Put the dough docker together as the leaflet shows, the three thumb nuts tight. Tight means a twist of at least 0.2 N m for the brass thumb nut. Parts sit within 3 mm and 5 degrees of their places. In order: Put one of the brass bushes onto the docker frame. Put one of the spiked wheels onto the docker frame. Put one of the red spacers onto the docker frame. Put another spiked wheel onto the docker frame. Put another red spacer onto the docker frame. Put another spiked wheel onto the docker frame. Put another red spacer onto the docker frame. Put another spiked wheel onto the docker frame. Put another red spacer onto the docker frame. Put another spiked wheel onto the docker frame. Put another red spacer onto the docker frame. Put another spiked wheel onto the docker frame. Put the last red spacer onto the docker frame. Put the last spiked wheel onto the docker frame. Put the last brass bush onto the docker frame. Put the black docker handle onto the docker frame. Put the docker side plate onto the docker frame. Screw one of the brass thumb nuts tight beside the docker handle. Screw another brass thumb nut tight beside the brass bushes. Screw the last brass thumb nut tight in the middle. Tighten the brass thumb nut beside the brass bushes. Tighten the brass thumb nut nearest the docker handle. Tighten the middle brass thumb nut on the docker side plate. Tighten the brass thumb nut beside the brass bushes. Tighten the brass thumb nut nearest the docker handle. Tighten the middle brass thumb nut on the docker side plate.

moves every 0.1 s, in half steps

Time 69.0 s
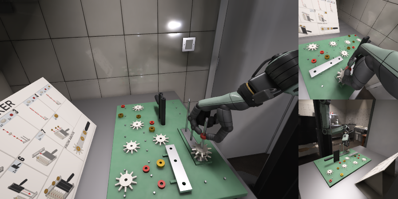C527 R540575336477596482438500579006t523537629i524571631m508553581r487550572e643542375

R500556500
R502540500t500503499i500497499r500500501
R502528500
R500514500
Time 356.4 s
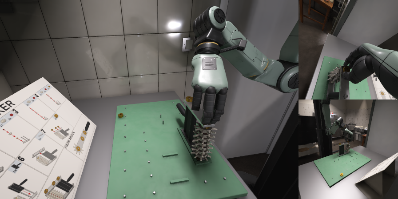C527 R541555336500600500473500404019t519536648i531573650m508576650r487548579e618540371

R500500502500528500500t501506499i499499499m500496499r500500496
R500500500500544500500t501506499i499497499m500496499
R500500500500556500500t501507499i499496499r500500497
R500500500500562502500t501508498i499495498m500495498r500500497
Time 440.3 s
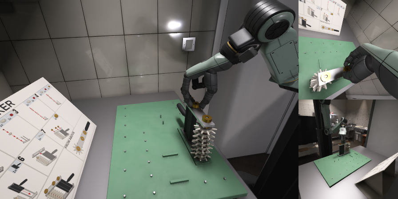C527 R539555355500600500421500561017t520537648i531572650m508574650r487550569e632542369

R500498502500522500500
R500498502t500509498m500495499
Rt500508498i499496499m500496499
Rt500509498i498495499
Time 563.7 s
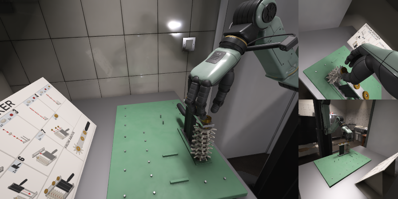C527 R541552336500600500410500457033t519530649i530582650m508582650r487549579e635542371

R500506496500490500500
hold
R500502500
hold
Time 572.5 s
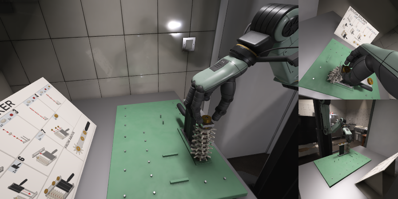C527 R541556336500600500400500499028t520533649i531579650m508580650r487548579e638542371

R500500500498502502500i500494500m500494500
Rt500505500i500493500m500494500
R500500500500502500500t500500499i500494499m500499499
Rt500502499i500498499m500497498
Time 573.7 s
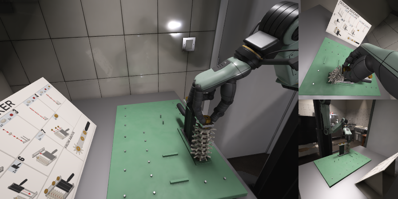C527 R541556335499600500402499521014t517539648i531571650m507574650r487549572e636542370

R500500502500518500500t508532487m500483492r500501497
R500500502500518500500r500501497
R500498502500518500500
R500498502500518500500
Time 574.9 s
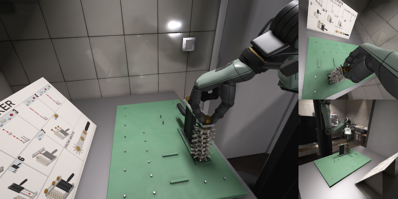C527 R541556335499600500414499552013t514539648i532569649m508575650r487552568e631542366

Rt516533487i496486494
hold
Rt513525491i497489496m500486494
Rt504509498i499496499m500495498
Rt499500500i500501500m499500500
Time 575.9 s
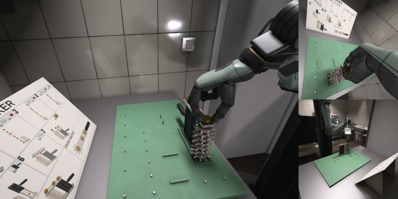C527 R541556336499600500415499552020t513536648i532573650m508577650r487552568e631542366

Rt506495500i499509500m500504500r500499506
Rt505498500m500501499r500499506
Ri499502500r500499506
Ri499499500r500498505
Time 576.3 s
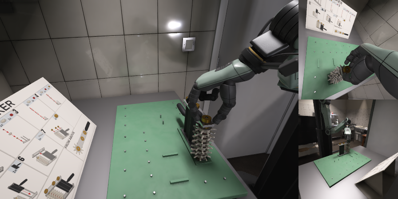C527 R541556336499600500415499553030t519532648i531581650m508580650r487550574e631542366

Rr500498505
hold
hold
R500476502t501498500i500502500m501502500
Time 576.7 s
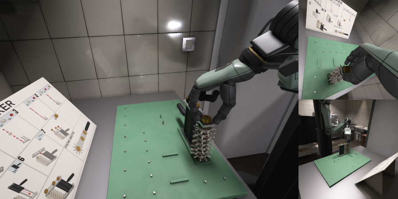C527 R541556336499600500415499553029t519532648i531580650m508580650r487548579e631542366

R500458506500498500500
R498462520500488500500m500502500
R496478536500478498500
R494490542500470498500
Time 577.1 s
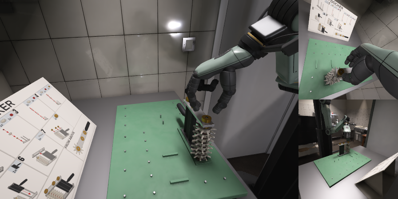C527 R540549340500600500411500545032t520530648i531582650m508582650r487548579e630542366

R494496542500464500500
R496500538500464502500
R496500536500464502500
R496500534502464500500
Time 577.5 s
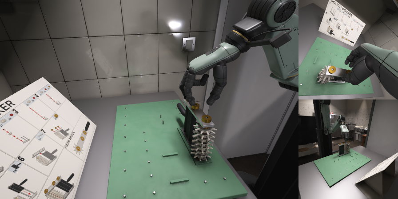C527 R539548348500600499402500519033t520530648i531582650m508582650r487548579e635542370

R496502534502464500500
R496502534500466502500
R496504534500466500500
R496504534500464500500
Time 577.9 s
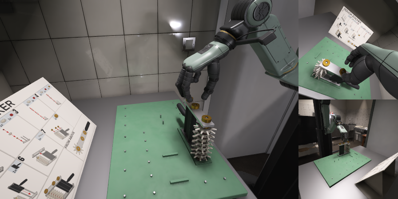C527 R538549356500600500400500491033t520530648i531582650m508582650r487548579e637542372

R494504534500464500500
R494506536500464500500
R496510538500466500500
R498514532500470500500
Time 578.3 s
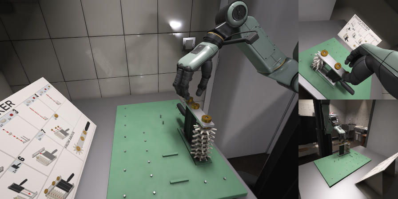C527 R537550363499600500405499467033t520530648i531582650m508582650r487548579e634542372

R498514524500476500500
R498510514502486500500
R498508506502494500500
R500504502
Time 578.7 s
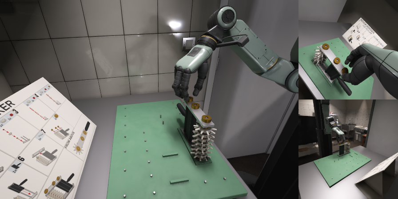C527 R537552367499600500411499453033t520530648i531582650m508582650r487548579e632542373

hold
R500500500500500500500
hold
Rt500501500i500499500m500499500
R500504500t500503500
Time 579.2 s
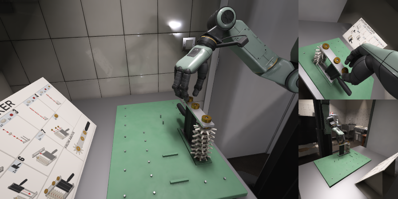C527 R537553367499600500412499453032t520530648i531582650m508582650r487548579e632542373

R502508502t501511498i500495499m500495499r500500498
R502510502500500498500t499500500i500499500m501500500r500500501
R500512502t500507498i500496499m500496499r500500499
R500510500t499495502i500502501m500501501r500500501
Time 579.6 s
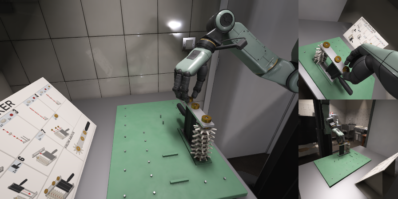C527 R537555368500600500412500453025t520535648i531579649m508580649r487548579e633542373

R500506500t500496501
Rt500494502
Rt500498500
hold
R502500500t500501500
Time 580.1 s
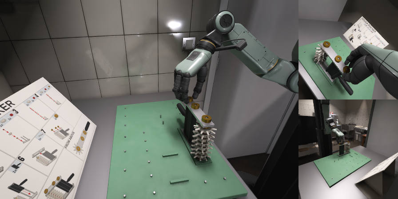C527 R537556368500600500412500453030t519531649i531580650m508580650r487548579e634542373

Rt500503500i500497500m500498500
R500500500t500506500i500494500m500495500
Rt500506500i500494500m500495500
Rt500505500i500493500m500494500
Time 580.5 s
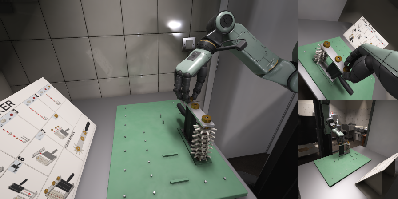C527 R537556368500600500412500453021t520535649i531575650m508576650r487548579e634542373

Rt500500499i500493500m500494500
R500502500500502500500t500508498i500496499m500497499
R500502500500504500500t502521494i498491496m499493496r500500497
R502500500500506500500t503533488i497487494m499488493r500500496
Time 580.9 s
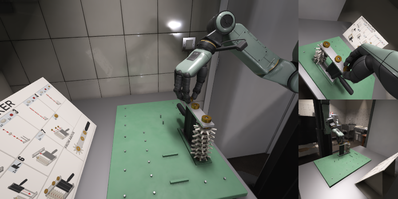C527 R537556368500600500411500455017t520537649i531573650m508574650r487548578e634542373

R500500500500508500500t504534487i497485494m499486493
R498500500500510500500i498484494m499484493r500500497
R500498500500514500500r500500497
R500498502500516500500r500500497
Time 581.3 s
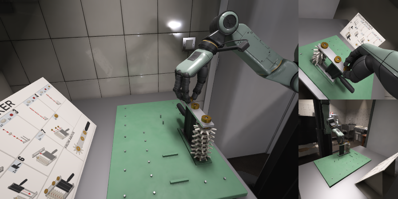C527 R537556368500600500407500463015t520539648i532572650m507574650r487548574e636542372

R500500502500516500500r500501497
R500500502500518500500r500501497
R500498500500518500500
R500498500500516500500t504531488r500501497
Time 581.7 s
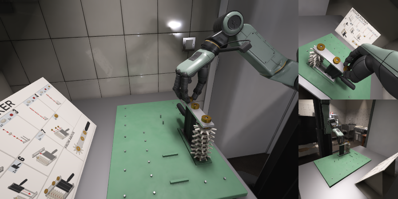C527 R537556368500600500403500475014t519539648i532572650m507574650r487549570e638542372

R500498500500516500500
R500498500500516500500
R500498500500516500500i496484494r499502499
R500498502500516500500
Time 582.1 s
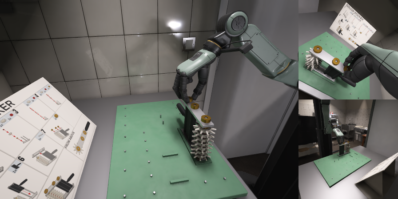C527 R537556368500600499401500487013t517540648i532571650m507574650r486551568e640542372

R500498502500516500500
R500498502500518500500
R500498502500518500500t509530488
R500498502500514500500
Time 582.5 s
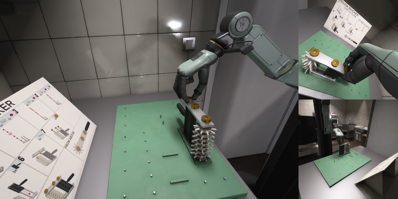C527 R537556367500600499400500498013t515540648i532570649m507574650r486552568e641542372

R500498502502510500500
hold
R498498502500502500500t512530488m500483492
hold
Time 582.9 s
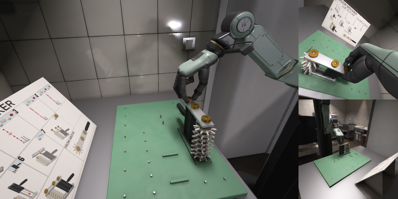C527 R537556367500600500400500502013t515540648i532570649m507574650r486552568e641542372

hold
R500498504t509523492i497489496m500487494
Rt503508498i499496499m500495498
Rt499500500i500501500m500501500
Rt500499500
Ri500501500
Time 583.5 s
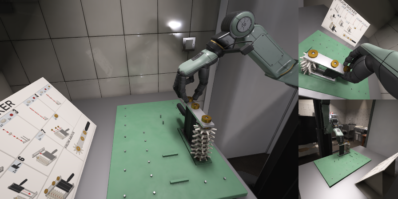C527 R537556368500600500400500503017t515537648i533572650m507576650r486552568e641542372

Rt500500499m500501500
Rt500498500i499502500m500503500
Rt501495500i499507500m500505500r500498503
Rt503495500i499508499m501504500r501497507
Rt504497501i498507500m501501500r501497508
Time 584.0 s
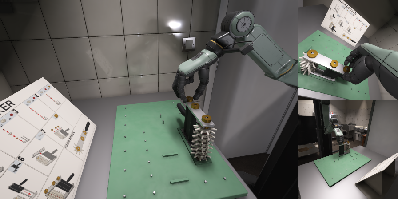C527 R537556368500600500400500503027t516533648i532578650m507580650r486550571e641542372

Ri499502500r500499507
Rr500500505
Rt501501500i500498500m501500500r500500503
hold
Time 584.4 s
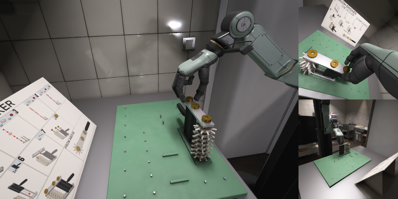C527 R537556368500600500400500503028t519532649i531580650m508580650r487549579e641542372

Rr500500501
R500496500t500499500i500502500m500502500
R500478498t500498500
R500458494500498500500i500502500m500502500
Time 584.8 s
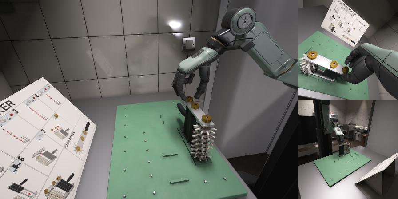C527 R537552367500600500400500503031t519531649i531581650m508581650r487549580e640542372

R502462484500486500500
R504480472500474500500
R504494466500466500500
R504500466500464500500
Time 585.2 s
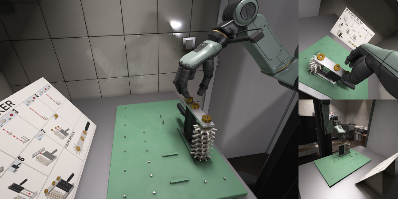C527 R538548362500600500401500486032t519530649i531582650m508582650r487549580e636542372

R504506470498464500500
R504510472498464498500
R502516478498468498500
R502518484500474500500
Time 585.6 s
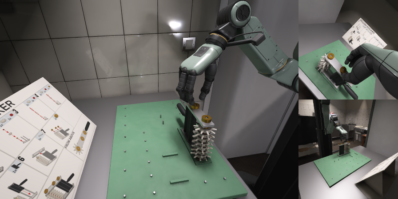C527 R538551356501600500409500458032t519530649i531582650m508582650r487549580e634542372

R502514490500482500500
R502508496
R500504498498498500500
hold
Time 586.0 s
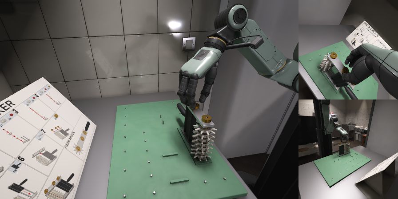C527 R539553355500600500412500452032t519530649i531582650m508582650r487549580e635542372

hold
hold
R500504500t500502500m500499500
R500508500t501506499i500499500m500497499r500500499
R500510500t500501500m500498500r500499500
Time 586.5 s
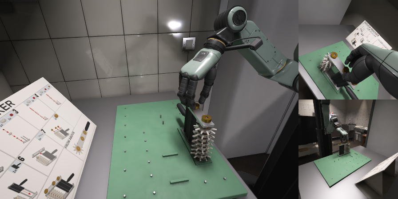C527 R539554355501600499412500453029t519533649i531582650m508581650r487549579e635542372

R500510500
R500508500i500499500r500500501
R500506500
R500504500
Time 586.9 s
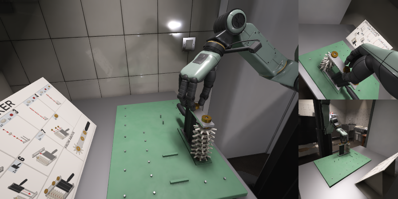C527 R539556355501600499412500453029t519532649i531580650m508580650r487548580e636542372

hold
hold
R502500500502500502500t500503500i500499500m500498500
Rt500506500i500496500m500495500
R500500502m500495500
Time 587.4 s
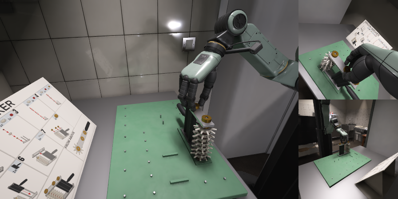C527 R539556355500600500412500453025t519535649i531579650m508578650r487548580e637542372

R500500502500502500500t500505500i500496500m500495500
Rt500500499i500496500m500500499
R500500500500502500500i500496500
R500500500500504500500i500495500
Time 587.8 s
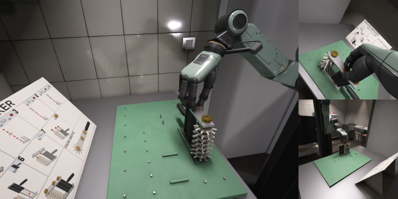C527 R539556355500600500411500454020t520536649i531574650m508577650r487548580e637542372

R500500500500508500500t501512497i499497498m499493498r500500498
R500500500500512500500t502520495i498493497m499490497r500500496
R500498500500516500500t501516496i499495498m500492498
R500498500500516500500t502517495i499492498m500492497r500500496
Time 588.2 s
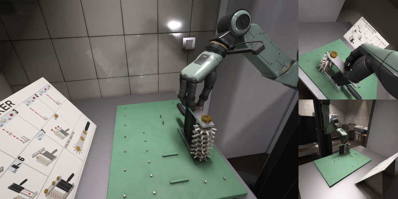C527 R539556355500600500408500460016t519539648i531574649m508575649r487549577e639542372

R500500500500516502500t503520494i498490497m500490496r500500497
R500500500500518502500t504521493m499489495r500500497
R500498500500518500500t505524492i498489496m499487495r500501497
R500498502500516500500t506527490i498487495m499486494r500501497
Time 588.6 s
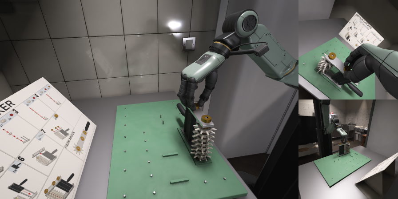C527 R539556355499600500403499474015t517540648i531573649m508575650r487549573e641542372

R498498502500516500500t507530488i497486495m499484493r500501497
R498498502500518500500t508530488r500501497
R500498502500518500500r500501497
R500498502500514500500t510529489r500501498
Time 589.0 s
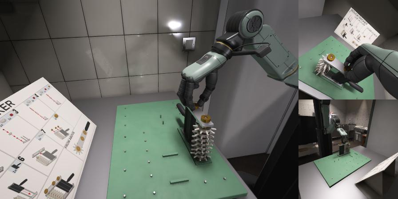C527 R539556354500600500401500485014t515541648i531573649m507576650r486550569e642542372

R500500502500508500500
R500500504500506500500
R500498504500508500500t512530489r500501499
R500498504502508500500
